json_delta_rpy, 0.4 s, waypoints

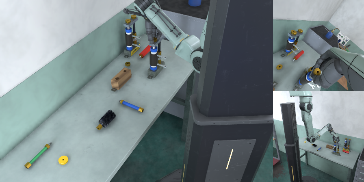R 477 210 220, -1 -1 -100, 87 -50 0, 25, tips 19 32 149, 31 76 150, 8 77 150, -13 50 69. Base. Camera -738 289 952, 75 1 -66, -1 -100 -3

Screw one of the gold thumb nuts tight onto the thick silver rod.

{"arm": {"position": {"x": -0.3, "y": 0.8, "z": 0.6}, "rotation": {"roll": 0.5, "pitch": -0.2, "yaw": 34.0}, "grip": 0.28, "thumb": {"thumb_x": -0.1, "thumb_y": -2.1, "thumb_z": 0.1}, "index": {"index_x": 0.0, "index_y": 4.1, "index_z": 0.1}, "middle": {"middle_x": 0.0, "middle_y": 5.1, "middle_z": -0.1}, "ring": {"ring_x": 0.0, "ring_y": -0.6, "ring_z": 2.0}}, "base": {"forward": 0.2, "left": 0.0, "turn_left": 0.0}}
